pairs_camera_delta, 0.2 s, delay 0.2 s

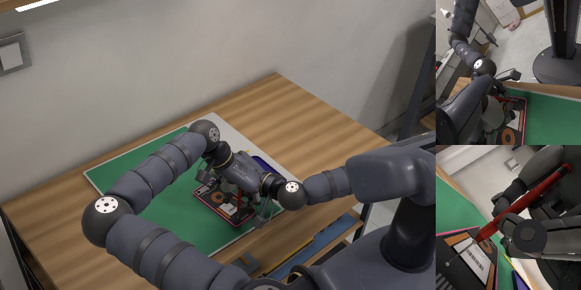R 3 75 1368, -52 8 85, -63 -71 -32, 0, tips 35 65 102, 20 42 63, 5 40 64, -10 38 59, -22 37 55. L 53 150 1259, -8 74 67, -98 -16 6, 0, tips 17 -34 106, 19 -54 108, 6 -45 63, -10 -43 56, -22 -42 51. Base. Camera 1796, 2 -75 -66

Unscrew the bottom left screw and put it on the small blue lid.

R: position x=+0 y=+0 z=+0 thumb thumb_x=+0 thumb_y=+0 thumb_z=+0 index index_x=+0 index_y=+0 index_z=+1 middle middle_x=+0 middle_y=+0 middle_z=+0 ring ring_x=+0 ring_y=+0 ring_z=+0 little little_x=+0 little_y=+0 little_z=+0 | L: position x=+0 y=+2 z=+1 grip=-1 thumb thumb_x=+0 thumb_y=-3 thumb_z=-3 index index_x=+1 index_y=+5 index_z=-2 middle middle_x=+0 middle_y=+0 middle_z=+0 ring ring_x=+0 ring_y=+0 ring_z=+0 little little_x=+0 little_y=+0 little_z=+1
